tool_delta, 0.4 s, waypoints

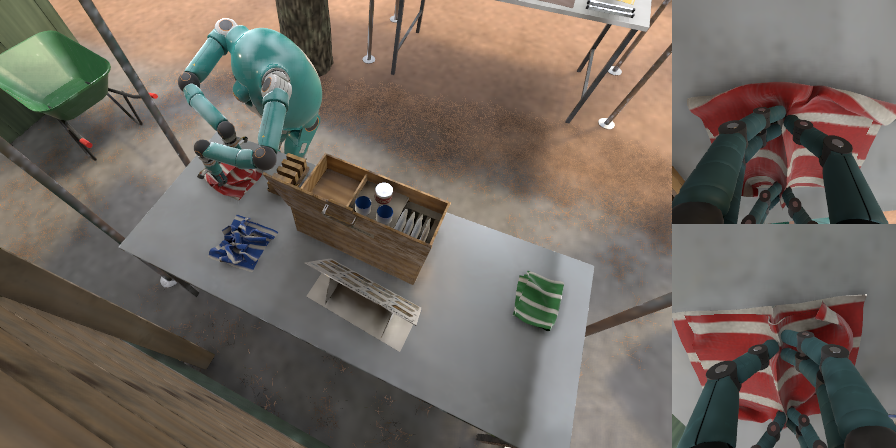R -515 1339 1100, -1 100 0, 79 1 -61, 1, tips 0 -14 146, 12 5 147, -12 3 148. L -598 1338 999, -1 100 0, -78 -1 62, 0, tips 0 8 147, 12 -6 148, -12 -9 147. Base. Camera 1382, -3 87 49, 100 3 0

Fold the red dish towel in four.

R498495472500500498499t500519492i500486493m500485493 L502503472499500498500t500479489i500514492m500516493 B500500500
